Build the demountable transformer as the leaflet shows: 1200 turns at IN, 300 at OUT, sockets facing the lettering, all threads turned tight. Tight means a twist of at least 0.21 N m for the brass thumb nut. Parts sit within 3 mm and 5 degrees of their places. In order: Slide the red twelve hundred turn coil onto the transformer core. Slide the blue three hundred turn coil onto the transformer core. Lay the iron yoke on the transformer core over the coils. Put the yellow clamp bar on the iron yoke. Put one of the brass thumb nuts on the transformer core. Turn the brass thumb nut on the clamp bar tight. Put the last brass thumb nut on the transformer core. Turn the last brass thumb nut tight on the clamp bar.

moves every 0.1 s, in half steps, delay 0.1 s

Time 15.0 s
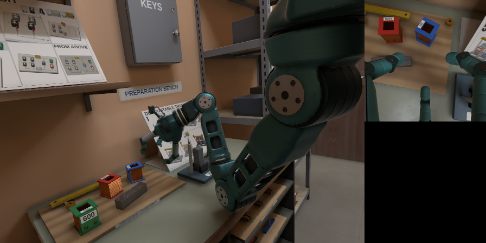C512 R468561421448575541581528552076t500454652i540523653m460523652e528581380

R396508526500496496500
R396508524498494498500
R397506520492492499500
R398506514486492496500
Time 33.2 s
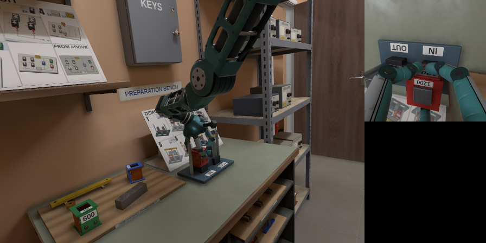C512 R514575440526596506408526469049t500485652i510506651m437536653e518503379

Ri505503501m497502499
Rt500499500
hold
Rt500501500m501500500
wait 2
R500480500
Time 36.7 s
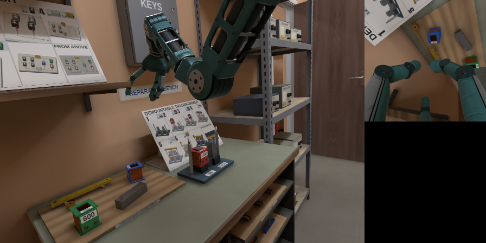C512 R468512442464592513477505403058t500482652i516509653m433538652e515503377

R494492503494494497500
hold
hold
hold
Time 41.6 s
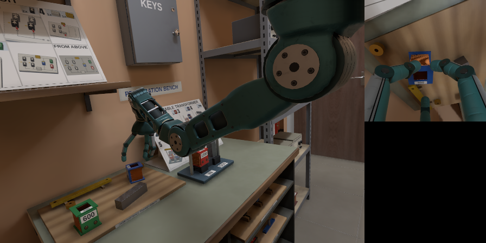C512 R453573446489598487493486401058t500482652i516509653m433538652e498540391

R490502503495496493500
hold
hold
R502504500
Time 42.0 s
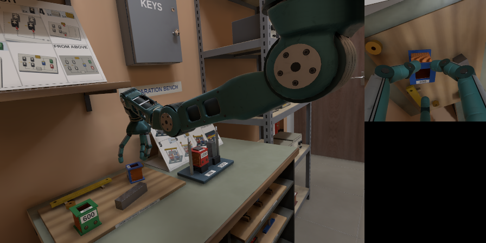C512 R450574447496598481496480402058t500482652i516509653m433538652e494529393

R500522502
R500540502
R500548502
R500544500
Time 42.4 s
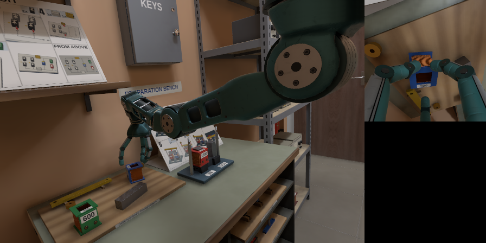C512 R450578447496598481495481402058t500482652i516509653m433538652e495531393

R500534500
R500524500
R494514497
R491508495
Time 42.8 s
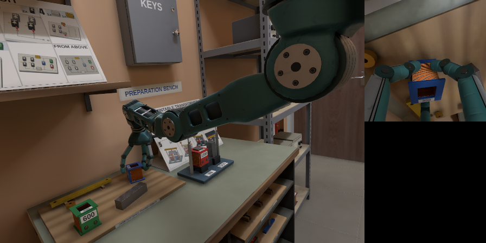C512 R450585447496598481495481402058t500482652i516509653m433538652e495533392

hold
R496500498
hold
R500500500
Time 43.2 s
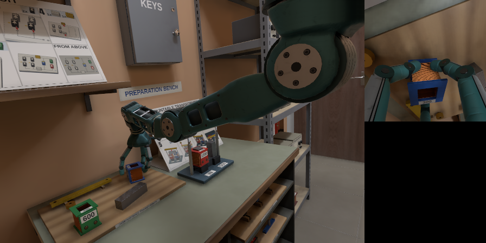C512 R449586446496598481495481402058t500482652i516509653m433538652e495533392

Rt500503500i497498500m503498500
Rt500505500i495497500m505497500
Rt500505500m505497500
Rt500505500i495497500m505497500
Rt500505500i495497500m505497500
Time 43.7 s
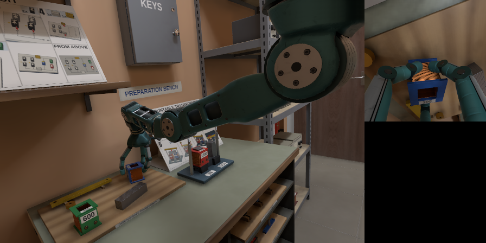C512 R449586446496598481495481402049t500487652i512507653m438536652e495533392

Rt500505500i495497500m505497500
Rt500505500i495497499m505497500
Rt500505500i495497500m505497501
Ri496498499m505497500
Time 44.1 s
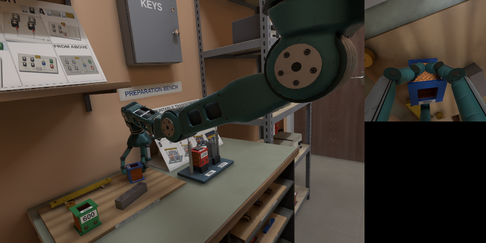C512 R449586447496598481495481402038t500492653i508504653m443533652e495533392

Rt500506496i492495495m508495501
Rt500515490i481489485m522487499
Rt500522484i473484476m533481496
Rt500518489i478487483m527484498
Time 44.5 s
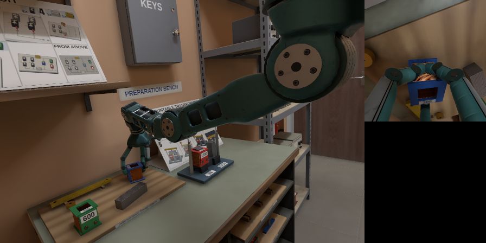C512 R449586446496598481495481402034t500493652i506503652m446531652e495533392

hold
R500496500
R500490500
R500482500
R500464500t500518488i477487481m528484497
R500454500t500521487i474485479m532482496
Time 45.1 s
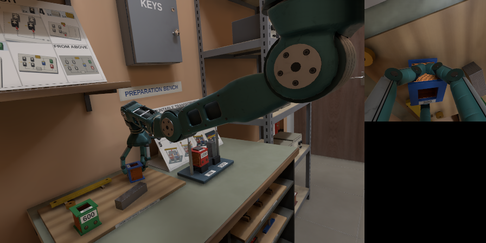C512 R449585446496598481495481402033t500494652i506503652m446531652e495532392

R500464500t500523485i472484475m535480494
R500484500t500524484i470483474m537479494
hold
hold
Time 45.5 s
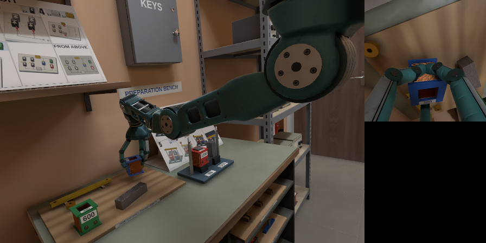C512 R449579446496598481495481402033t500494652i506503652m446531652e494531393

R502496500499512510500m537479493
R504492500499524522500
R506492501499530526500
R504492500499530526500
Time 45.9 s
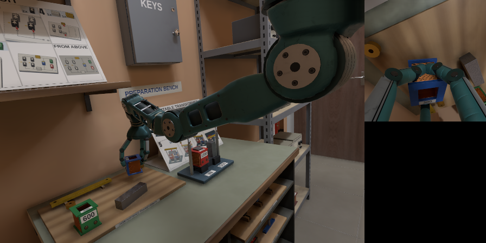C512 R448578447488598482489480403033t500494652i506503652m446531652e496535392

R504494500499530524500
R504494500499528524500
R502494500499528524500
R502492500499530524500
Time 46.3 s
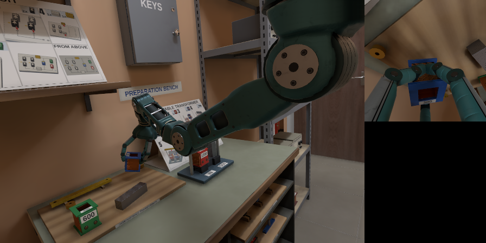C512 R449577447467593487472477407033t500494652i506503652m447531652e502544391

R504492500499530526500
R504494499499526524500
R502496498498516514500
hold
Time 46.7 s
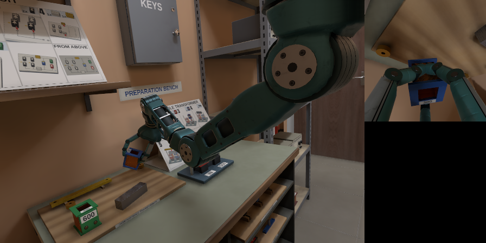C512 R449576447449586496457470415033t500494652i506503652m447531652e506552389

hold
hold
R502494500
R502486500e502488500
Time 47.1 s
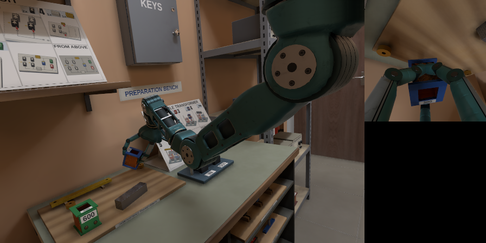C512 R448576447447585497456469416033t500494652i506503652m447531652e507552388

R502474500e502476500
R500462498e500464500
R500452498e500458500
R500442500e498452502
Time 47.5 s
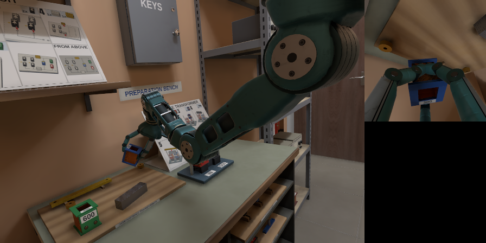C512 R448571447448585496456469416033t500494652i506503652m447531652e507548388

R502448500e500456502
R502454500e500460500
R500460500500500502500e502462498
R500458500e502460498
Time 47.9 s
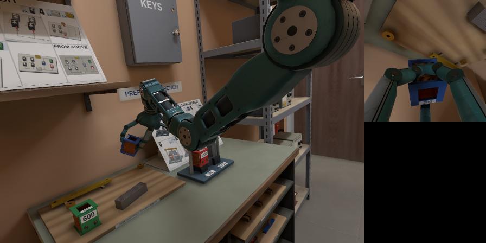C512 R449561447448585496456469416033t500494652i506503652m447531652e506538389

R502456498e500458498
R502452498e500456500
R500452500e500456500
R500456500e500458500
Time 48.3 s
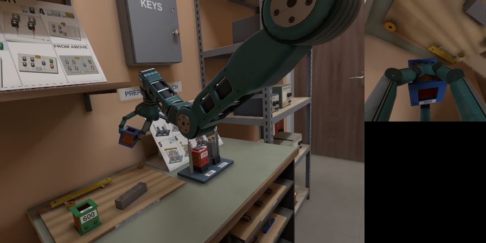C512 R448553447447585496456469416033t500494652i506503652m447531652e507529389

R500456500e500458500
R500458498e500458500
R502456498e500458500
R502458498e500458498
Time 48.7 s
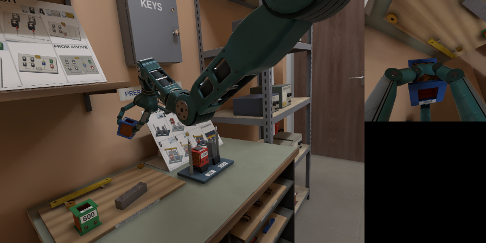C512 R448543447447585496456469416033t500494652i506503652m447531652e506520389

R502462500e502460498
R500476500e502472498
hold
hold
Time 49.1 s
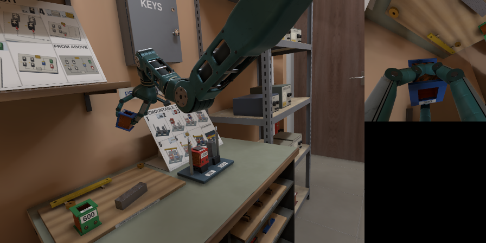C512 R448536447447585496456469416033t500494652i506503652m447531652e507513388

hold
hold
hold
R512494499501524508500
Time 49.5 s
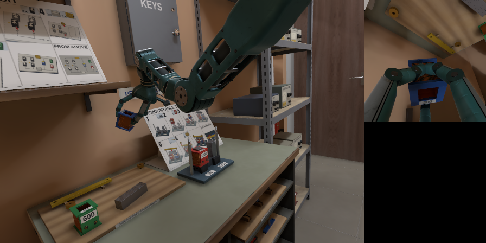C512 R448536447447585496456469416033t500494652i506503652m447531652e507513388

R522496499500550516500
R531502498497560522500
R534504500497560522500
R538510503495560522500
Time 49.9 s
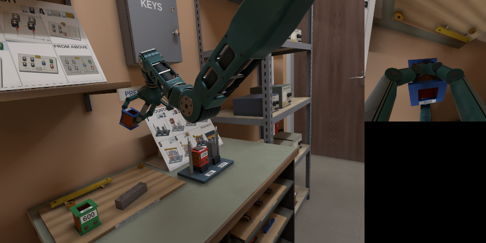C512 R453536448439578515435462435033t500494652i506503652m447531652e510519384

R538516503493560523500
R540520505491558523500
R541520507489558525500
R543522509489558525500
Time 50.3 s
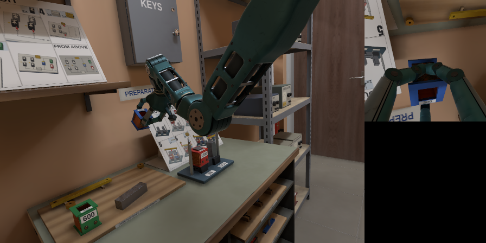C512 R461540449439569539421448469033t500494652i506503652m447531652e515527378

R543524511487556527500
R542524515485554526500
R540526519484554528500
R538526523484554528500
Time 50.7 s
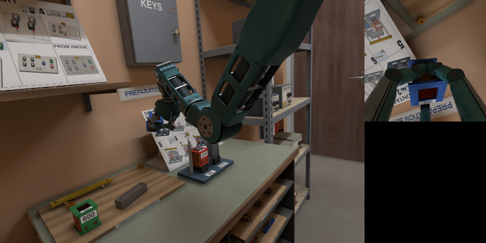C512 R470545452446563556427432507033t500494652i506503652m447531652e520531375

R533526524482554530500
R533522526480554530500
R531518526480552530500
R531514526478552528500
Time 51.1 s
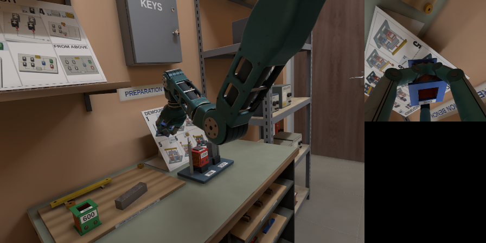C512 R477551458458561567453422541033t500494652i506503652m447531652e523532376

R531510524478552528500
R532508520478552528500
R532504518478552528500
R532500516477554527500
